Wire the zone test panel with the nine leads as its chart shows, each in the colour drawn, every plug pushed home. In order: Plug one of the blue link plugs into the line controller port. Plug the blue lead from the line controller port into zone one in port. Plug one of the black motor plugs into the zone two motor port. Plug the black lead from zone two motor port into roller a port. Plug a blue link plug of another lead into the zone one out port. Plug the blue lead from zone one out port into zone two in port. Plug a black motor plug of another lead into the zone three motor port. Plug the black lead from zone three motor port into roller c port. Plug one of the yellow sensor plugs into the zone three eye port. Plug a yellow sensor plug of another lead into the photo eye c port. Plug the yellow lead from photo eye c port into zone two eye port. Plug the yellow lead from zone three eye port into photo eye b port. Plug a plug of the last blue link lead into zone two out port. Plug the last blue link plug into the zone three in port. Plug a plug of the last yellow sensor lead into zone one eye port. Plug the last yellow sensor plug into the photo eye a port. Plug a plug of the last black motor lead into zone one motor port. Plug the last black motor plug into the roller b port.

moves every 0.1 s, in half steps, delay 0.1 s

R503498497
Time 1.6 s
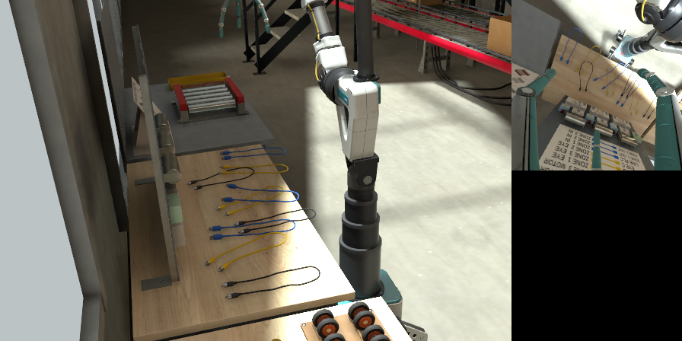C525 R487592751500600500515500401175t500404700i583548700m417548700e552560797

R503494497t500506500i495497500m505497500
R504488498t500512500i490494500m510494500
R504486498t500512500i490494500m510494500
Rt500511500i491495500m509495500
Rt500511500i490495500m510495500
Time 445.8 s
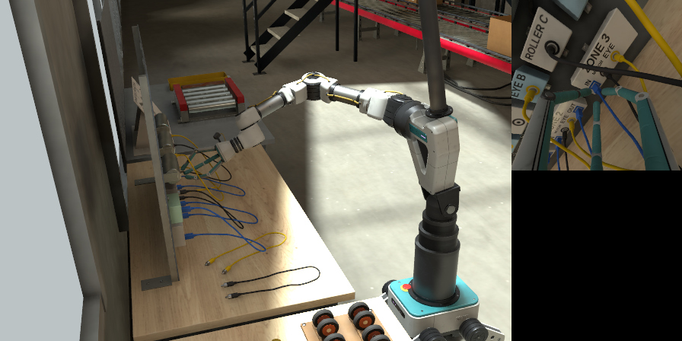C525 R426717727410537478535593513024t500481700i516510699m484509700e558660799

R601476510499506470500t500501500m501499500e547464541
R614480505501510470500t500505499i495497499m507496498
R623484499501516471500t500501500i499499500m501500500
R629488493502520473500
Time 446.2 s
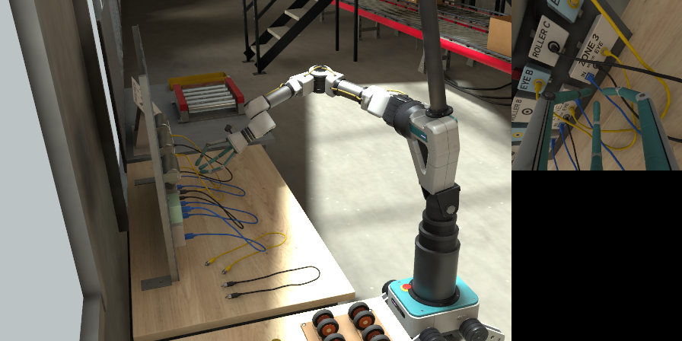C525 R443714729416551481549586511018t500485699i514508699m488507699e565656806

R630492486501524476500e518484512
R631494477502528478500e509476501
R628494465502530480500e491466482
R621496446503532481500e463460452
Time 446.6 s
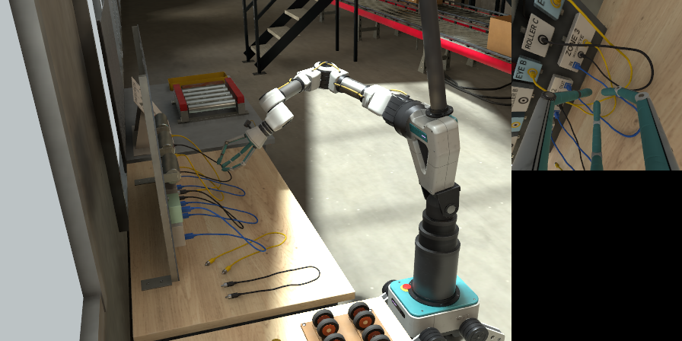C525 R465714727422562493561579504021t500483699i515509699m485509700e568652807

R608498426502536484500e441448425
R592502402499538487500e419448391
R574504385498538490500e408448360
R564506377499538492500e409458345
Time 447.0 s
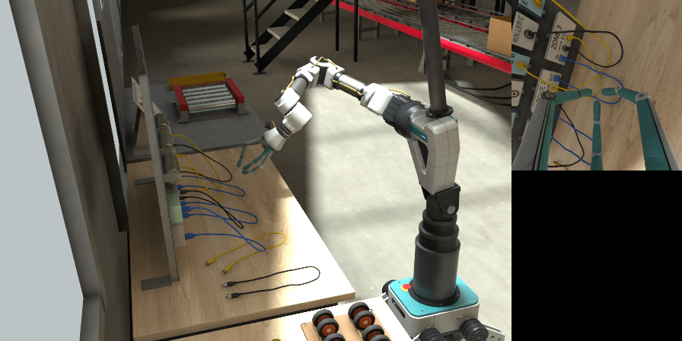C525 R482715716427568508568573491021t500483699i515509699m485509700e556643791

R558506373499536492500e417468333
R557506371499536492500e428480330
R556508373499536492500e440490328
R553512377500534494500e452504336
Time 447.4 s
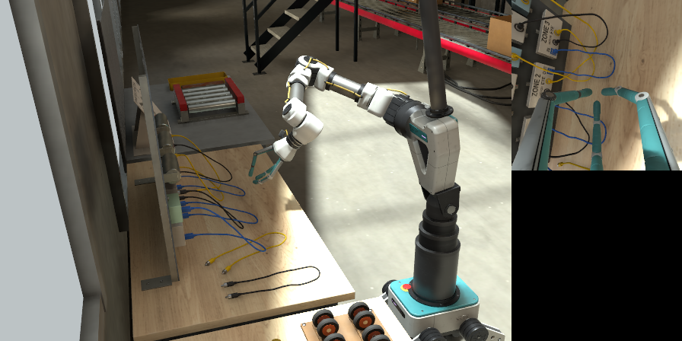C525 R492716697434572522568570476021t500483699i515509699m485509700e543638762

R550514378498530494500e467510341
R550518384498526496500
R547518388497522497500
R547522392497520497500e502502367
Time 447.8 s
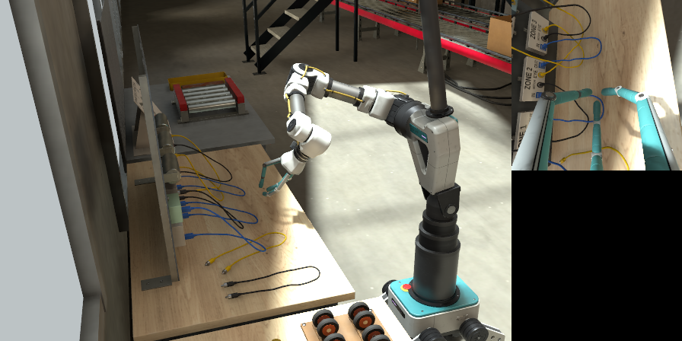C525 R501719678441574533564568464021t500483699i515509699m485509700e539640736

R543524394497520497500e509502373
R543524394497520497500e517502372
R542524392498518496500e523508372
R542524392498518496500e527516376
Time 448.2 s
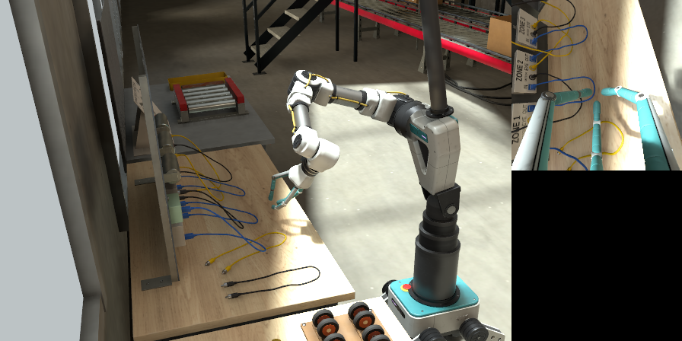C525 R508724661447575538561566456021t500483699i515509699m485509700e541640714

R544522396497518499500e530522384
R538520409497516499500
R529518428497512499500
R519510456
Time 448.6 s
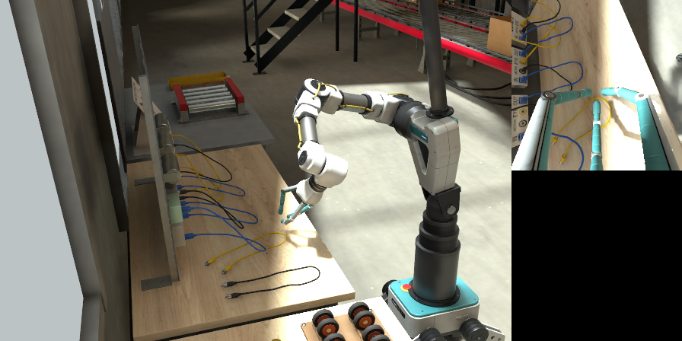C525 R515727644452576543557565449021t500483699i515509699m485509700e546644696

R511504478
hold
hold
hold
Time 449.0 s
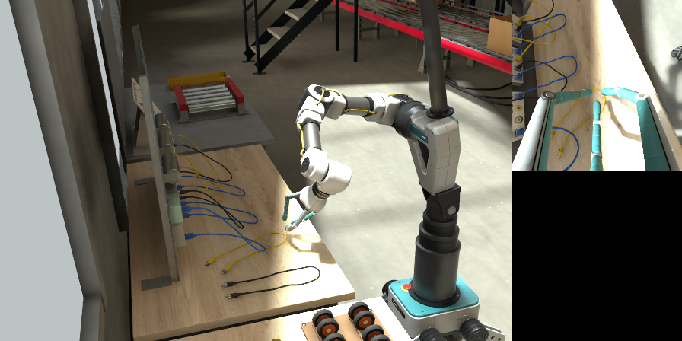C525 R517729640453577543556564448021t500483699i515509699m485509700e547645694

R502498499500502500500
hold
hold
hold
R490512508501502502500
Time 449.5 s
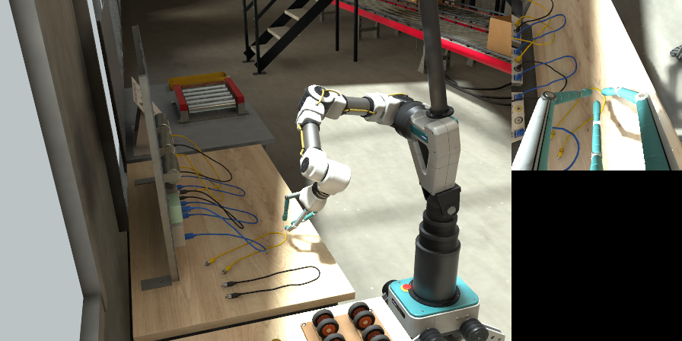C525 R517729640454577544556564447021t500483699i515509699m485509700e547645693

R478526515504506505500
R470540521504508505500
R472544520504508505500
R482542514
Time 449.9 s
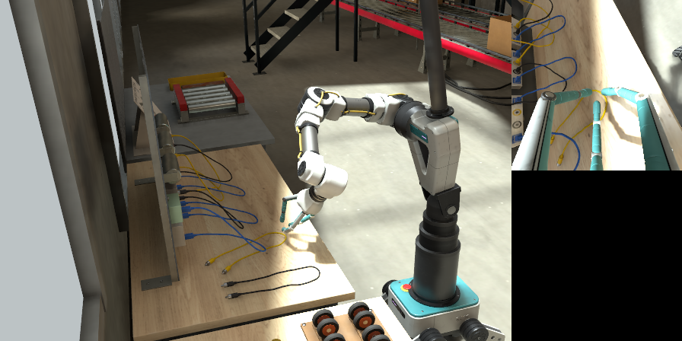C525 R513733643454575547553566447021t500483699i515509699m485509700e546649693

R490536508t500503500i498499500m503498500
R498526501501500502500t500505500i496498500m505497500
R501514497t500505500
R503506497t500505500i497498501m505498500
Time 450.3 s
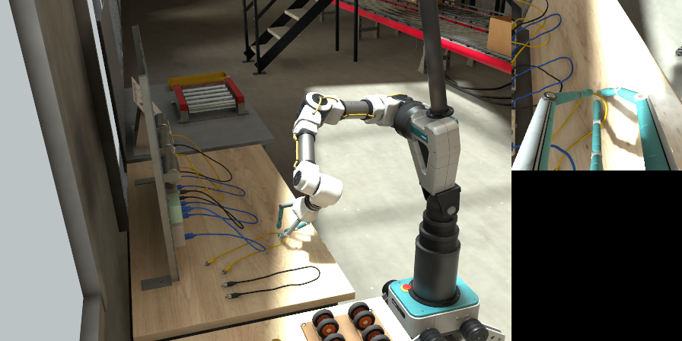C525 R511739644453574548552567446013t500487699i512506699m489506700e546652693

R504506498t500505500i497499501m505498500
R504504498t500505500i496500501m505499500
R504504498t500505500i495500500m504499500
R504502498t500505500i495500500m504499500
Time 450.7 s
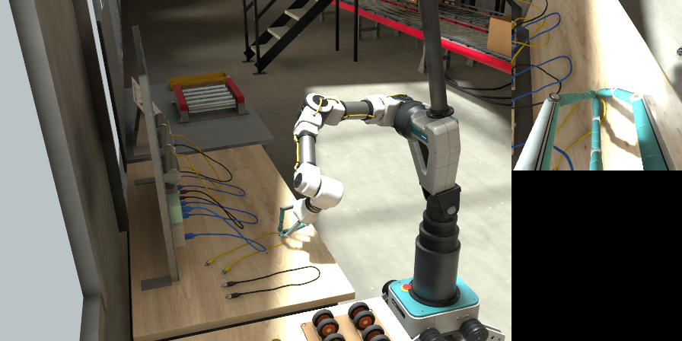C525 R511740644453574548551567447002t500493700i509502699m494502699e546652692

R504500500t500506500i495500500m505499500
R512496508t500507499i495500500m505499500
R523492519t500508499i494499500m506498500
R542492535i493498499m507498499
